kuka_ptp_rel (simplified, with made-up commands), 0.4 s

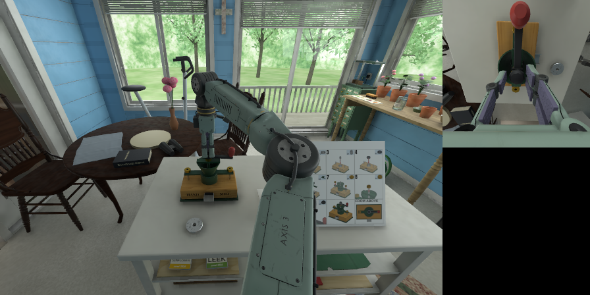R joints 22 111 -83 63 106 -105 -55, 818 129 207, 0 0 -100, -98 -18 0, 37. Torso joints 597. Base. Camera 246 10 551, 86 10 -50, 12 -99 0

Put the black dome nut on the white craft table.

PTP_REL {A1 0.08, A2 0.53, A3 -0.81, A4 -0.07, A5 0.85, A6 0.49, A7 48.18}
